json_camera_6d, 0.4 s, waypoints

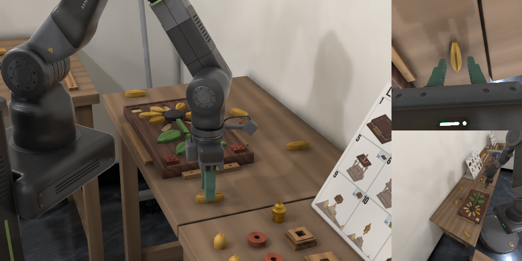R 26 125 1228, 1 91 42, 13 42 -90, 38. Camera 679, 0 -90 -44
{"arm": {"position": [0.026, 0.125, 1.228], "rotation": [0.991, -0.063, 0.119, 0.134, 0.417, -0.899], "gripper": 0.038}}

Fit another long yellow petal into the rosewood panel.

{"arm": {"position": [0.026, 0.134, 1.233], "rotation": [0.991, -0.064, 0.118, 0.134, 0.417, -0.899], "gripper": 0.016}}
